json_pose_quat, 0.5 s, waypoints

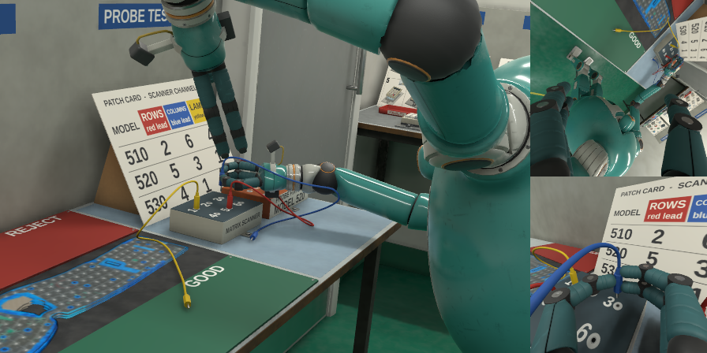R 684 -68 98, 78 62 -5, 62 -78 5, 4, tips 0 -12 129, 12 10 130, -12 10 131. L 307 421 365, 10 -56 -82, 71 -54 45, 126, tips 0 75 145, 12 -74 147, -12 -74 147. Base. Camera -291 1177 542, 55 -79 -27, -81 -58 8
{"right": {"position": [0.684, -0.068, 0.098], "rotation": [0.210, -0.677, -0.258, -0.656], "gripper": 0.004, "thumb": [0.000, -0.012, 0.129], "index": [0.012, 0.010, 0.130], "middle": [-0.012, 0.010, 0.131]}, "left": {"position": [0.307, 0.421, 0.365], "rotation": [0.290, 0.873, 0.385, -0.070], "gripper": 0.126, "thumb": [0.000, 0.075, 0.145], "index": [0.012, -0.074, 0.147], "middle": [-0.012, -0.074, 0.147]}, "base": [0.000, 0.000, 0.000]}

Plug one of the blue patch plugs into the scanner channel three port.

{"right": {"position": [0.683, -0.068, 0.080], "rotation": [0.202, -0.673, -0.265, -0.660], "gripper": 0.000, "thumb": [0.000, 0.001, 0.121], "index": [0.012, -0.001, 0.125], "middle": [-0.012, -0.001, 0.125]}}
